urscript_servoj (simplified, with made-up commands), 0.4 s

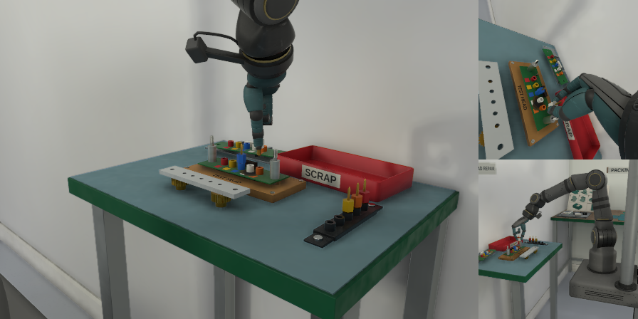R joints 62 7 61 112 25 37 -54, 485 43 74, 0 -1 -100, 83 55 -1, 1, tips 13 30 104, 14 49 105, 6 37 53. Torso joints 386. Base. Camera 39 -319 206, 72 64 -27, 67 -74 0
servoj([1.0807, 0.1224, 1.0572, 1.9563, 0.4408, 0.6408, -0.9338])
rq_move(251)
set_thumb([0.013, 0.030, 0.104])
set_index([0.014, 0.049, 0.105])
set_middle([0.006, 0.037, 0.053])
set_torso([0.386])
set_base([0.000, 0.000, 0.0000])

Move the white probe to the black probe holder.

servoj([1.3525, 0.2451, 1.0741, 1.8366, 0.4362, 0.9694, -1.4066])
rq_move(255)
set_thumb([0.014, 0.040, 0.100])
set_index([0.015, 0.040, 0.102])
